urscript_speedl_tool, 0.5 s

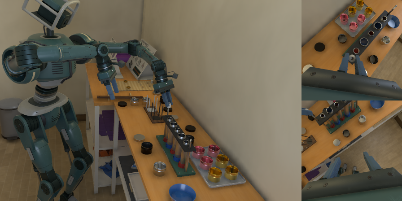R -122 513 1167, 35 94 -4, -11 0 -99, 70. L 153 610 1316, 37 87 -34, -69 1 -72, 19. Base. Camera 830, 4 41 91, 100 -9 0

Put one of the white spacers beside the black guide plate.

speedl(in_tool([0.000, 0.000, 0.000, 0.00, 0.00, 0.00]), a=5) # right
rq_move(93) # right
speedl(in_tool([-0.023, 0.001, 0.038, 0.00, 0.00, 0.00]), a=5) # left
rq_move(254) # left
set_base([0.000, 0.000, 0.000])
